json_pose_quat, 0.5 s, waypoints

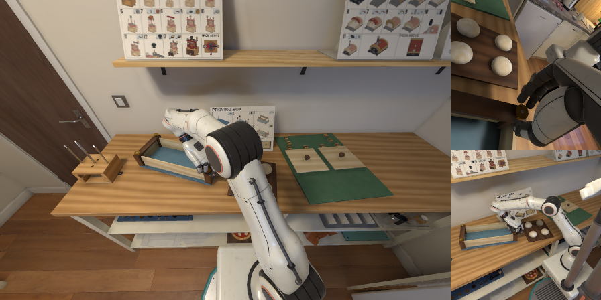R 511 251 1008, 0 0 -100, -59 -81 0, 34, tips 19 39 177, 34 94 178, 9 94 178, -14 58 85, -31 58 77. Base. Head 0 44. Camera 24 158 1615, 72 0 -70, 0 -100 0
{"arm": {"position": [0.511, 0.251, 1.008], "rotation": [0.000, 0.951, -0.308, 0.003], "gripper": 0.034, "thumb": [0.019, 0.039, 0.177], "index": [0.034, 0.094, 0.178], "middle": [0.009, 0.094, 0.178], "ring": [-0.014, 0.058, 0.085], "little": [-0.031, 0.058, 0.077]}, "base": [0.000, 0.000, 0.000], "head": [0.001, 0.767]}

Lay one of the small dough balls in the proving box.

{"arm": {"position": [0.511, 0.251, 1.066], "thumb": [0.021, 0.039, 0.176], "middle": [0.009, 0.095, 0.178], "ring": [-0.014, 0.057, 0.093], "little": [-0.030, 0.056, 0.084]}}
